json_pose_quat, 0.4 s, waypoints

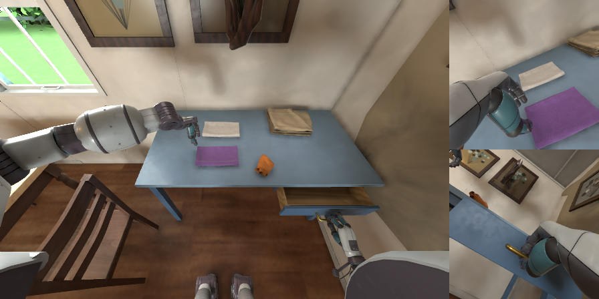R 326 -549 706, 81 0 -58, 58 0 81, 0, tips 22 52 151, 31 67 153, 6 68 152. L 661 151 973, -7 -20 -98, -100 -1 7, 44, tips 21 -26 153, 30 -90 155, 6 -90 155. Base. Head 0 50. Camera 105 -1 1544, 64 0 -77, 0 -100 0
{"right": {"position": [0.326, -0.549, 0.706], "rotation": [0.323, 0.630, 0.629, 0.322], "gripper": 0.000, "thumb": [0.022, 0.052, 0.151], "index": [0.031, 0.067, 0.153], "middle": [0.006, 0.068, 0.152]}, "left": {"position": [0.661, 0.151, 0.973], "rotation": [0.097, 0.711, -0.695, 0.048], "gripper": 0.044, "thumb": [0.021, -0.026, 0.153], "index": [0.030, -0.090, 0.155], "middle": [0.006, -0.090, 0.155]}, "base": [0.000, 0.000, 0.000], "head": [-0.001, 0.873]}

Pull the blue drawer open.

{"right": {"position": [0.290, -0.548, 0.710], "rotation": [0.324, 0.628, 0.630, 0.323], "thumb": [0.024, 0.072, 0.143], "index": [0.029, 0.054, 0.148], "middle": [0.007, 0.063, 0.150]}, "left": {"position": [0.661, 0.151, 0.974], "index": [0.030, -0.090, 0.154]}, "head": [0.000, 0.873]}
